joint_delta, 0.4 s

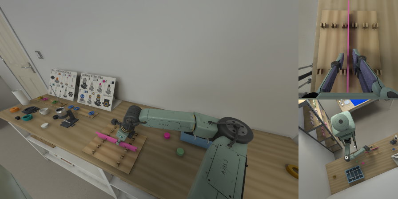R joints 22 97 -85 129 -87 64 13, 481 362 863, -5 44 -90, 99 11 0, 24. Torso joints 617. Base. Camera 235 42 1369, 75 40 -53, 47 -88 0

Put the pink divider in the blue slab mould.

R489493480498476489509500 B500500500
